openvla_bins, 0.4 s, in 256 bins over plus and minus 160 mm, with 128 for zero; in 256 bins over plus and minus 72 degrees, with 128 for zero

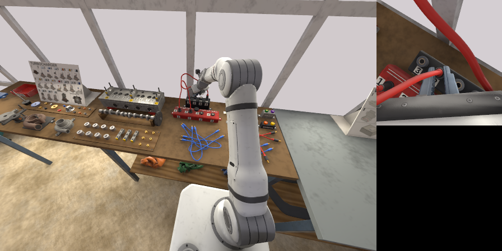R 53 -225 906, -24 21 95, 89 -36 30, 15. Base. Head 10 50. Camera 672, 0 -64 -76

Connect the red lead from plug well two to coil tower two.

127 133 135 120 131 125 0 128 128 128 128 128
